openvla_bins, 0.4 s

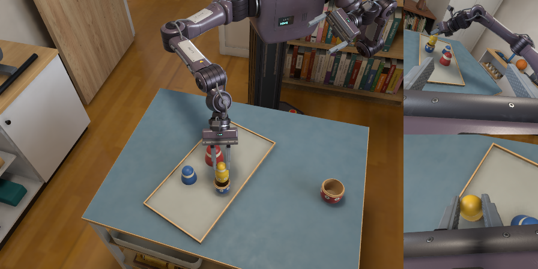R 63 101 1121, 5 98 18, -100 3 8, 32. L 413 -337 1207, -86 47 -21, -51 -83 21, 110. Base. Camera 1071, -8 -64 -76

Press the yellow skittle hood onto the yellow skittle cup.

127 140 137 128 128 128 47 128 128 128 128 128 128 255 128 128 128
